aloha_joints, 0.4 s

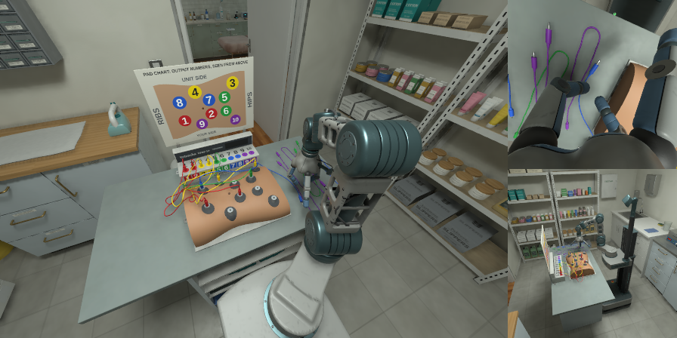R joints 59 -37 -3 126 0 57 -85, 408 -243 982, 0 0 -100, 43 90 0, 20, tips 0 -20 158, 124 0 138, 0 19 158, -124 0 138. Torso joints 595. Base. Camera 15 132 1569, 65 -27 -71, -38 -93 0
[1.024, -0.650, -0.058, 2.206, -0.007, 0.996, -1.489, 0.12, 0.000, -0.020, 0.158, 0.124, 0.000, 0.138, 0.000, 0.019, 0.158, -0.124, 0.000, 0.138, 0.595, 0.000, 0.000, 0.000]

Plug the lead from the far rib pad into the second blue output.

[1.063, -0.684, -0.024, 2.215, 0.007, 0.951, -1.713, 0.12, 0.000, -0.020, 0.158, 0.124, 0.000, 0.138, 0.000, 0.020, 0.158, -0.125, 0.000, 0.137, 0.595, 0.000, 0.000, 0.000]
